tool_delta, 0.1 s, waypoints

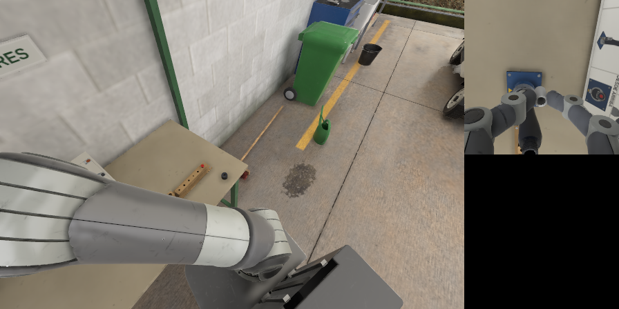R -499 713 206, -6 100 4, -81 -8 59, 10, tips 0 -18 175, 30 110 169, 0 15 178, -30 108 169. Base. Camera 942, 0 80 60, 100 0 0

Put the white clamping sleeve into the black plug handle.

R446498453501499499490t500509497i500492505m500487495r500490506 B500500500
